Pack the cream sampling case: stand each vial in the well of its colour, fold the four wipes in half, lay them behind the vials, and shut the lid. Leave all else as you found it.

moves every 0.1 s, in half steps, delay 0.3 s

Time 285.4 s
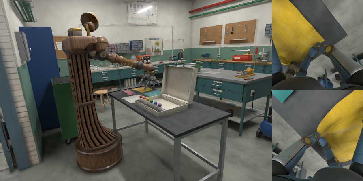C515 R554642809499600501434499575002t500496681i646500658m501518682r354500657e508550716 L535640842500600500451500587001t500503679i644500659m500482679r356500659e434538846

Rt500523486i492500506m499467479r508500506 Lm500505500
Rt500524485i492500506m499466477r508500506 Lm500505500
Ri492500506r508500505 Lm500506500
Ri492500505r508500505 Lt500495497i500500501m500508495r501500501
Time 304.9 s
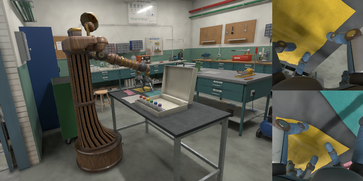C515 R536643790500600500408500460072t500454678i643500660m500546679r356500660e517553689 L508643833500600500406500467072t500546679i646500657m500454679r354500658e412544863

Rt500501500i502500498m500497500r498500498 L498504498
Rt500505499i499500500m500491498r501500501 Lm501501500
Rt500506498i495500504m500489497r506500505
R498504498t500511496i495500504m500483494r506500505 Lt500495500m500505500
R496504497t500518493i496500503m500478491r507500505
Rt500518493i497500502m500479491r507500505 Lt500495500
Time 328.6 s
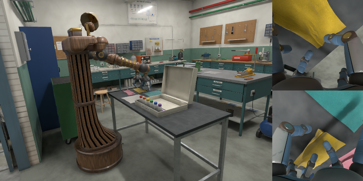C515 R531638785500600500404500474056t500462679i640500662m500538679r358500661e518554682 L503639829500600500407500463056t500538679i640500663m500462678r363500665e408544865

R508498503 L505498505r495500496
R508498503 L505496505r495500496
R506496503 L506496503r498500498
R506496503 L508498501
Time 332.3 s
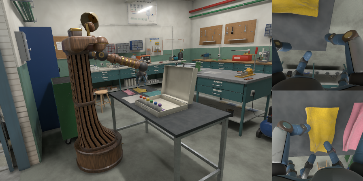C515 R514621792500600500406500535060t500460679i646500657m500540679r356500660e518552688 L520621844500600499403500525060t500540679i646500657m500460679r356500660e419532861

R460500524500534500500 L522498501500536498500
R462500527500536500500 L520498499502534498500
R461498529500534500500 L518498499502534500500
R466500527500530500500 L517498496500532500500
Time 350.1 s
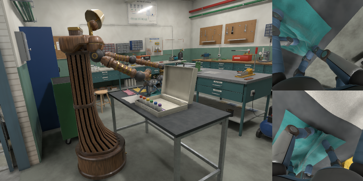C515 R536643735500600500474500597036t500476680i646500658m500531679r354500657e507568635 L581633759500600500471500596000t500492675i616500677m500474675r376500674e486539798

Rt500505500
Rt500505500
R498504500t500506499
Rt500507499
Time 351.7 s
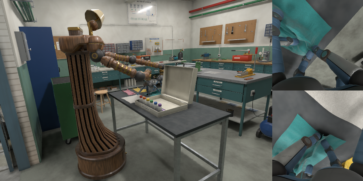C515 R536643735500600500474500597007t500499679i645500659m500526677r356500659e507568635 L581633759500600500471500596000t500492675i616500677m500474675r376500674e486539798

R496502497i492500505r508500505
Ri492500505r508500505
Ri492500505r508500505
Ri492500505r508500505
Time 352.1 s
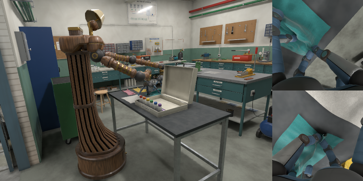C515 R536643735500600500474500597000t500499677i635500666m500519674r365500667e507568635 L581633759500600500471500596000t500492675i616500677m500474675r376500674e486539799

Ri491500505r509500505
Rr507500504
Ri495500502r505500502
R498496498i496500502r504500501 L498494498
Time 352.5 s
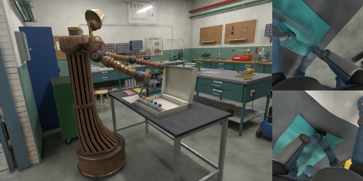C515 R536644735500600500474500597000t500500677i625500672m500519674r375500673e507568635 L581633759500600500471500596000t500492675i616500677m500474675r376500674e486539799

R498490498i496500501r503500501 L498490498e505494491
R499480496 L498484500e507488493
R499470496 L498480500
R501464494 L498476498
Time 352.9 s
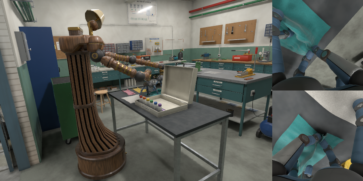C515 R536643735500600500474500597000t500499677i618500676m500519674r383500676e507568635 L581633759500600500471500596000t500492675i616500677m500474675r376500674e486539799

R501462494 L498472498
R501460494 L498472500
R499460494 L500472498
R499460496 L500472498
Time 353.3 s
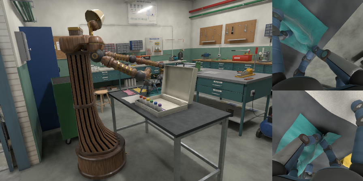C515 R536638735500600500474500597000t500499677i615500677m500519674r384500677e508566634 L581629759500600500471500596000t500492675i616500677m500474675r376500674e486536800

R501460494 L498472498
R501458494e510478501 L498472500
R499458494e510478501 L498472500
R499460494e510478501 L498472498
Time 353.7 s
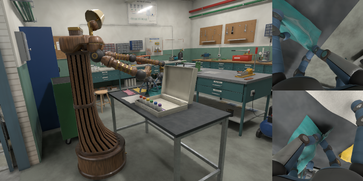C515 R537629734500600500474500597000t500499677i615500677m500519674r384500677e510563633 L581623759500600500471500596000t500492675i616500677m500474675r376500674e487533801

R501462494 L498474498
R501462494 L500474500
R501466494 L500476500
R501474496 L498480498
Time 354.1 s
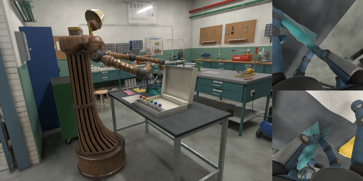C515 R537620733500600500474500597000t500499677i615500677m500519674r384500677e512558632 L581617759500600500471500596000t500492675i616500677m500474675r376500674e486530802

R498482498 L498486498
R498490498 L498492498
hold
R498498498
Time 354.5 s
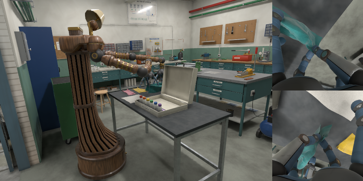C515 R538613732500600500474500597000t500499677i615500677m500519674r384500677e513556631 L581613760500600500471500596000t500492675i616500677m500474675r376500674e487528802

hold
hold
hold
hold
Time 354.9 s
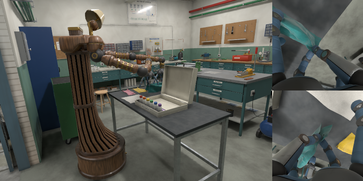C515 R538612732500600500474500597000t500499677i615500677m500519674r384500677e513555631 L582612760500600500471500596000t500492675i616500677m500474675r376500674e487528802

hold
hold
hold
hold
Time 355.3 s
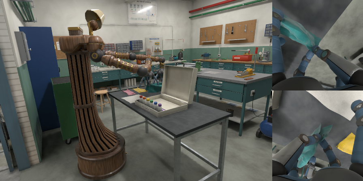C515 R538612732500600500474500597000t500499677i615500677m500519674r384500677e513555631 L582612760500600500471500596000t500492675i616500677m500474675r376500674e487528802

hold
R499502494 L501502494
R502506488 L503506490
R505512482 L506514487e510508475
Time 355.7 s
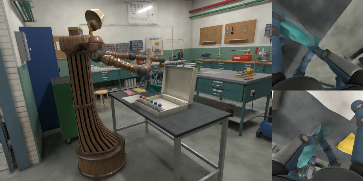C515 R538612732500600500474500597000t500499677i615500677m500519674r384500677e513555631 L582612760500600500471500596000t500492675i616500677m500474675r376500674e487528802

R507518481 L506520487e512508473
R502526488 L503526492
R498532498 L497532504
R493532507 L492532513
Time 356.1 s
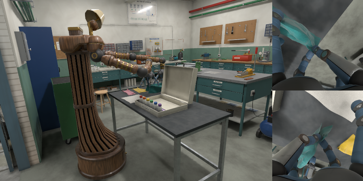C515 R539615729500600500474500597000t500499677i615500677m500519674r384500677e513556629 L583615758500600500471500596000t500492675i616500677m500474675r376500674e488528800

R488532512 L487532518
R485530518 L485528520
R484526524 L485524522
R482522524e498502526 L482522524
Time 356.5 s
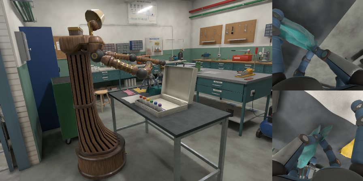C515 R538622730500600500474500597000t500499677i615500677m500519674r384500677e511559629 L583622759500600500471500596000t500492675i616500677m500474675r376500674e488532799

R482522524 L482524526
R482522526 L484522524
R482524524 L484520526e491512509
R482520524 L482520526e490508511
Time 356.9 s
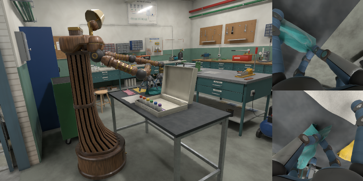C515 R535628735500600500474500597000t500499677i615500677m500519674r384500677e510562633 L579628765500600500471500596000t500492675i616500677m500474675r376500674e485535803

R482518526 L480518527e490510511
R482516528 L482514528e486514512
R481514530 L482512528e486514512
R481512530 L479512529e486510514
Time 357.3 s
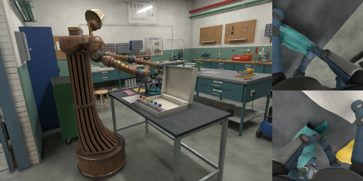C515 R532633741500600500474500597000t500499677i615500677m500519674r384500677e509564639 L576633771500600500471500596000t500492675i616500677m500474675r376500674e481538807

R479510529 L479510529e486508514
R480508527 L482508528e488508510
R484508524 L485508522e491508507
R489506517 L487504518e495506503
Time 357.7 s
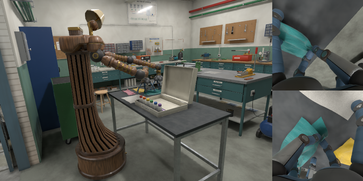C515 R528637748500600500474500597000t500499677i615500677m500519674r384500677e508565645 L572637778500600500471500596000t500492675i616500677m500474675r376500674e477539812

R490504511 L490502511e500502500
L495500503e501502496
L498498500
hold
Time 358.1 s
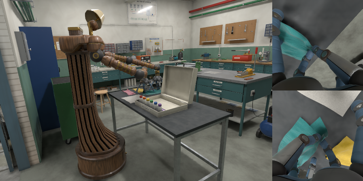C515 R525639753500600500474500597000t500499677i615500677m500519674r384500677e506565650 L569638783500600500471500596000t500492675i616500677m500474675r376500674e474540816

hold
hold
R496498499t500516489i501500500m500482490 L498496500t500489493m500519490
R496498501t500503495i509500496m500491495r492500496 L496496501t500502500i507500496m500511494r490500494
R495496505t500479502i520500489m500509502r483500491 L493496505t500526506i517500491m500496500r483500488
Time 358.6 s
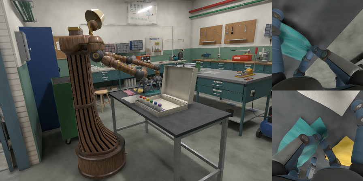C515 R525639754500600500474500597000t500499677i615500677m500519674r384500677e506565651 L569639783500600500471500596000t500492675i616500677m500474675r376500674e474540817

R495496505t500464503i523500486m500521505r477500487 L493498505t500547505i523500487m500486503r485500489
R493498505t500466503i520500487m500525506r480500487 L493498505t500543503i522500485m500481505r484500487
R493498505t500478500i515500489r486500489 L493498505t500525500i514500489m500486504
R495498505t500489499m500508501r491500493 L495496505t500511499i509500493
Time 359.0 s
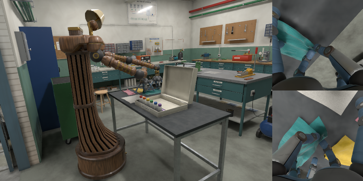C515 R524639755500600500474500597010t500490677i627500671m500520674r373500672e506565652 L568639785500600500471500596009t500504678i627500672m500475674r366500668e473540817

R495496505t500495500 L495496505
R493496505r496500496 L493496505t500503499
R493498505r498500498 L493496505
R495498507 L493496507
